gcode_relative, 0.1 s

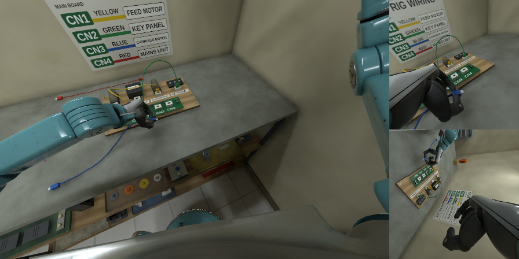R 658 -218 1172, 71 0 -71, 0 100 0, 16, tips 17 25 107, 17 68 108, 7 44 74. L 501 97 866, 5 -41 -91, -99 -11 -1, 3, tips 18 -33 107, 19 -58 109, 7 -45 63. Base. Camera 181 -11 1251, 56 -8 -83, -15 -99 0

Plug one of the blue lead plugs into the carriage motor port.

T1 G91 G1 X0.0 Y0.0 Z0.0 A0.0 B0.0 C0.0 S15.8
T2 G91 G1 X-1.4 Y9.5 Z3.3 A2.6 B-0.1 C-3.2 S0.0
